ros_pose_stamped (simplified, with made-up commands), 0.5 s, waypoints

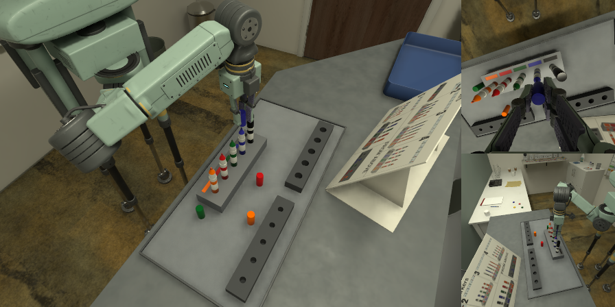R 571 126 194, 0 0 -100, 9 100 1, 18. Base. Camera 934 -261 707, -46 42 -78, 73 69 -5
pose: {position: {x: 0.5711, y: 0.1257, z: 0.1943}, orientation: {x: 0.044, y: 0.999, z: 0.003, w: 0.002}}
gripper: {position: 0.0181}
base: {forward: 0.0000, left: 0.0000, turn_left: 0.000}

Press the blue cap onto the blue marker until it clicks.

pose: {position: {x: 0.5703, y: 0.1232, z: 0.1773}, orientation: {x: 0.044, y: 0.999, z: 0.000, w: 0.001}}
gripper: {position: 0.0083}
base: {forward: -0.0001, left: -0.0001, turn_left: 0.000}
